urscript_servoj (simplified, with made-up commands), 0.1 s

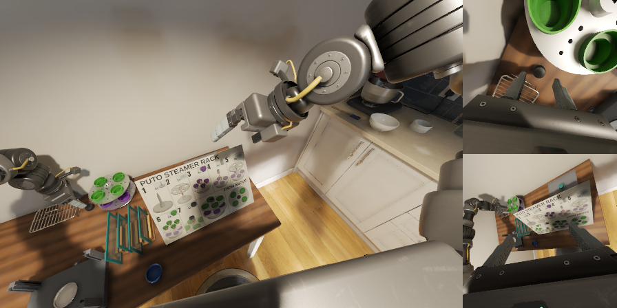R joints 123 34 -76 144 -68 6 22, 394 -78 1302, 39 50 -77, 27 -87 -42, 110. L joints 75 50 -96 43 -69 10 -150, 555 585 898, 5 -6 -100, -82 -57 0, 54. Torso joints 841. Base. Camera 128 -14 1537, 67 -12 -73, -18 -98 0
right: servoj([2.1526, 0.5997, -1.3281, 2.5123, -1.1835, 0.1024, 0.3887])
right: rq_move(0)
left: servoj([1.3115, 0.8707, -1.6770, 0.7503, -1.1973, 0.1687, -2.6196])
left: rq_move(130)
set_torso([0.841])
set_base([0.000, 0.000, 0.0000])

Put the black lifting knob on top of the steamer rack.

right: servoj([2.1540, 0.5983, -1.3275, 2.5137, -1.1832, 0.1026, 0.3917])
left: servoj([1.3005, 0.8232, -1.7346, 0.7008, -1.1762, 0.1666, -2.7033])
set_base([0.000, 0.000, -0.0001])
